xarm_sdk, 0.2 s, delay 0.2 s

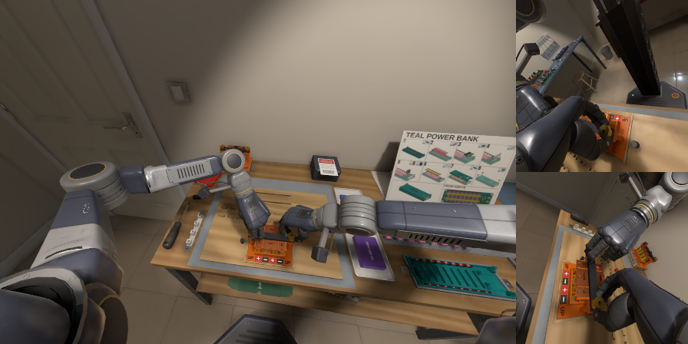R 378 -63 946, 0 -1 -100, 51 86 -1, 17, tips 14 31 124, 23 63 125, 6 62 124, -10 43 56, -22 42 51. L 377 65 944, 0 0 -100, 73 68 0, 17, tips 15 -31 124, 23 -62 125, 6 -63 124, -10 -43 56, -22 -42 51. Base. Camera 116 11 1462, 71 9 -69, 13 -99 0
right.set_servo_cartesian([377.9, -62.8, 945.9, -179.6, 0.2, 149.1])
right.set_gripper_position(151)
right.move_thumb(14.4, 30.5, 123.9)
right.move_index(23.4, 63.3, 125.1)
right.move_middle(6.0, 62.0, 124.5)
right.move_ring(-10.2, 42.8, 55.6)
right.move_little(-21.9, 41.8, 51.1)
left.set_servo_cartesian([377.3, 64.9, 944.5, -179.8, 0.1, 133.2])
left.set_gripper_position(149)
left.move_thumb(15.0, -30.5, 123.6)
left.move_index(23.3, -61.8, 124.8)
left.move_middle(6.3, -62.9, 124.3)
left.move_ring(-9.8, -42.8, 56.2)
left.move_little(-21.7, -41.7, 50.8)
base.move(0.0, 0.0, 0.0)

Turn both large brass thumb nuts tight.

right.set_servo_cartesian([377.7, -62.5, 946.3, -180.1, 0.1, 115.3])
right.set_gripper_position(16)
right.move_thumb(17.1, 38.6, 121.9)
right.move_index(22.7, 59.1, 124.0)
right.move_middle(6.0, 59.5, 123.5)
right.move_ring(-10.6, 42.2, 55.9)
right.move_little(-21.5, 41.3, 51.9)
left.set_servo_cartesian([376.9, 64.7, 945.3, -180.1, 0.0, 91.5])
left.set_gripper_position(15)
left.move_thumb(15.3, -42.0, 120.9)
left.move_index(23.3, -56.3, 123.8)
left.move_middle(6.5, -58.2, 123.5)
left.move_ring(-9.9, -43.1, 56.1)
left.move_little(-21.2, -41.3, 51.1)
base.move(-0.1, 0.0, 0.0)
